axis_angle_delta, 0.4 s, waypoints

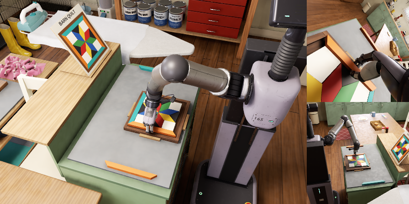R 140 -447 902, -14 -2 -99, 99 -5 -14, 17, tips 13 26 104, 20 55 105, 5 56 105, -8 36 47. Base. Camera 870 -234 1846, -67 -19 -71, -27 96 0

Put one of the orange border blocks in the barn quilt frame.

position: 0.2 0.0 -0.1; rotation: 0.10 1.00 0.00 4.3; gripper: 0.2; thumb: 0.1 1.3 -0.4; index: -0.1 -0.7 -0.2; middle: -0.1 -0.6 -0.2; ring: 0.0 0.0 0.1
base: 0.0 0.0 0.0
